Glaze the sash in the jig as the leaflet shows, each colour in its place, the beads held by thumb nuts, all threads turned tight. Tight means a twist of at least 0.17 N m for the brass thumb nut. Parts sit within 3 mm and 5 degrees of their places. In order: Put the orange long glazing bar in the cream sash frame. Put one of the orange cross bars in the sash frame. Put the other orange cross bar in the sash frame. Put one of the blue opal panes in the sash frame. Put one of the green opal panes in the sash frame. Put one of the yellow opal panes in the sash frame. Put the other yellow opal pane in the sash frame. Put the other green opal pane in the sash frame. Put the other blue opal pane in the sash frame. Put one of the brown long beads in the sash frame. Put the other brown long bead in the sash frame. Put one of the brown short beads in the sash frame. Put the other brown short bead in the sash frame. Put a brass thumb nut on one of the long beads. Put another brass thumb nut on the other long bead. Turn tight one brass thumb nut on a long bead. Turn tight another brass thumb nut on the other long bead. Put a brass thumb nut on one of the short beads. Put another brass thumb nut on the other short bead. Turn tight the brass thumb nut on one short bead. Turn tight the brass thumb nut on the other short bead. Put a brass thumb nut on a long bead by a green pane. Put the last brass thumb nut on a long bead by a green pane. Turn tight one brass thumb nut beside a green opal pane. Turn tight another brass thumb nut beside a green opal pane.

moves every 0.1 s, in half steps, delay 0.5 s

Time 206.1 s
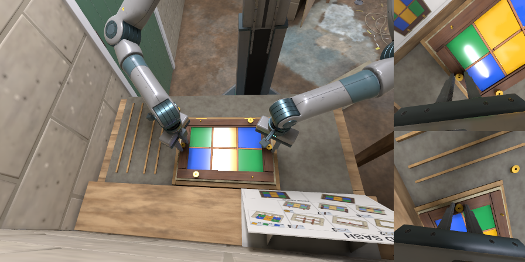C561 R454702339500600500543500590030e417614413 L543702331500600500411500546030e622612355

R501498503500344500500 L501498503498342499500
R499498502500346500500 L504498501500350500500
R501498503500346500500 L502498501500424500500
R501496503500350500500 L501498503500518500470
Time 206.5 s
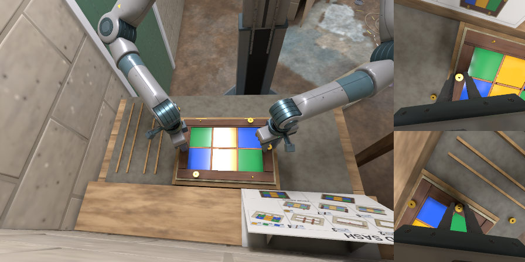C561 R454703339500600500466500594030e415609410 L543702330500600501405500470030e622620360

R504496501500414500500 L502498501498596499500
R504496501500508500470 L504498501498634499500
R504498501500590500500 L504498501498648499500
R501498503500634500500 L504498501498652499500
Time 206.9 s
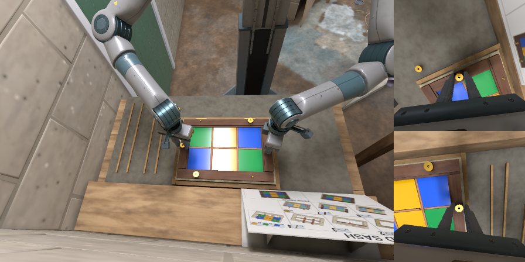C561 R454702339500600500403500523030e413604407 L543702330499600500472500404030e620628367

R501498503500648500500 L504498501500654500500
R501498503498654499500 L502498501500656500500
R501498503498658499500e508524512 L502498501500658500500
R501498503500660500500 L502498501500658500500
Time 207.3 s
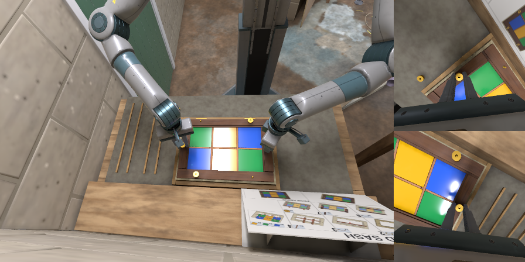C561 R454702339500600500401500486022e413601405 L543702331500600500432500427021e621626365

R499498502500660500500 L502498501500660500500
R499498502500660500500 L502498501500660500500
R499498502500660500500 L502498501500660500500
R499498502500660500500 L502498501499660502500
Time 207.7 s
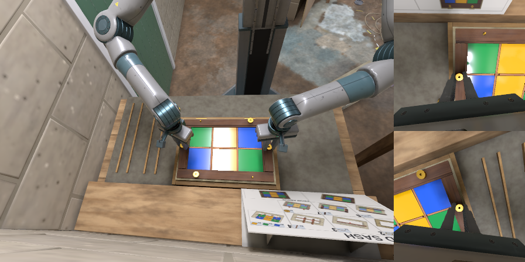C561 R455702339500600500422500563022e414605408 L543702331500600500400500504021e622618359

R499498502500660500500 L502498501499660502500
R500498504502660501500 L502498501500660500500
R500498504502660501500 L502498501500660500500
R500498504502660501500 L502498501500660500500
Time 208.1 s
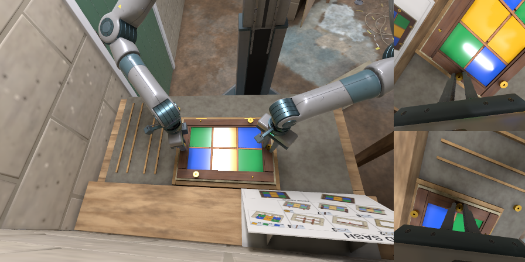C561 R455702339501600500500500600022e415609410 L543702331500600500441500581021e621611353

R500498504500660500500 L502498501500658500500e482458480
R501498503500658500500 L501498503500656500500
R501498503500654500500 L501498503500654500500
R501498503500654500500e532540512 L501498503500654500500
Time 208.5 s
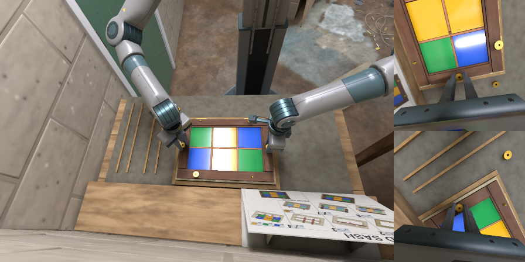C561 R455702338500600499578500562022e417615413 L543702330500600500526500596021e620604349

R501498503500652500500 L501498503500654500500
R501498503500652500500 L503498503500652500500
R501498503500652500500 L503498503500652500500
R501498503500652500500 L503498503500652500500
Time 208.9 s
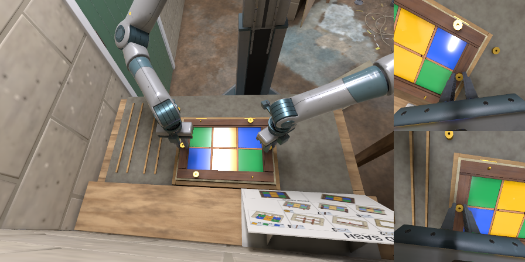C561 R454702339500600500598500478022e421621417 L543702330500600500591500541021e618597346

R501498503500654500500 L504498501500642500500
R501498503500656500500e558548509 L504498501500600500500
R501498503500658500500 L504498501500556500500
R501498503500658500500
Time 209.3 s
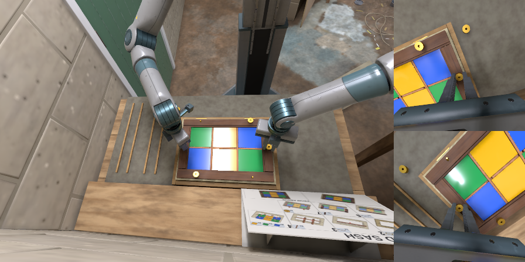C561 R454702339500600500547500412022e426628419 L543702330500600500591500458021e615592344

R501498503500648500500
R501498503500606500500
hold
hold
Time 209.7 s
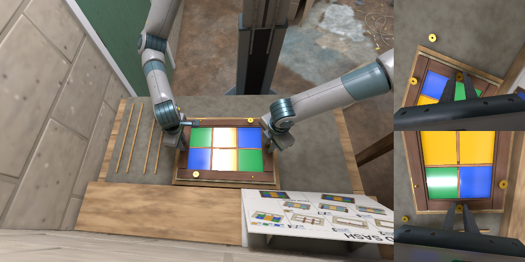C561 R454703339500600500464500407022e435637422 L543702330500600500541500409021e613588343

hold
hold
R501498503500492500510 L504498501500490500510
R501498503500452500509e471480493 L504498501500450500509
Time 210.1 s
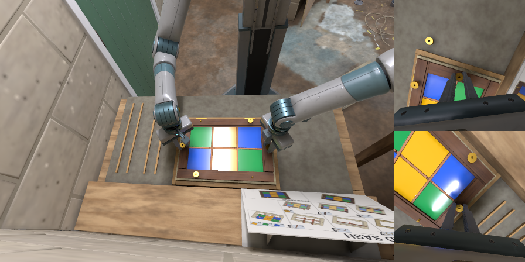C561 R454703339500600500410500457022e446644423 L543702330500600500535500406021e613588342

R504498501500406500500 L504498501500406500500
R502496501500370500500 L501498503500370500500
R504496501500354500500 L501498503500354500500
R503498503500348500500e432448483 L501498503500350500500
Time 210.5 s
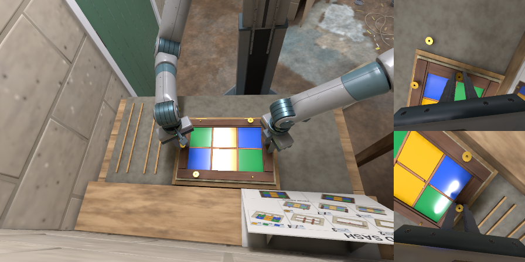C561 R454703339500600500408500461022e448645423 L543702330500600500535500406021e613588342

R503498503500348500500 L501498503499348502500
R500498504501348498500 L502498501500348500500
R501496503501348498500 L501498503500348500500
R501496503501348498500 L502498501500348500500
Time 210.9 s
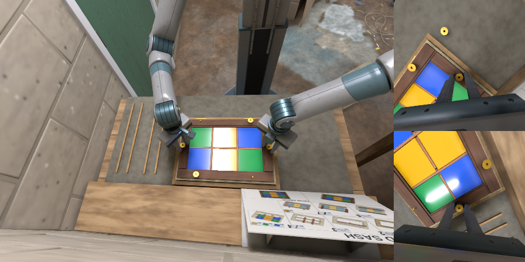C561 R454703339500600500438500422031e442641423 L543702330500600500576500435030e614590343

R503496503501348498500 L503498503500348500500
R503498503500348500500 L502498501498346499500
R501498503500344500500 L503498503498344499500
R502498501500342500500 L502498501498342499500
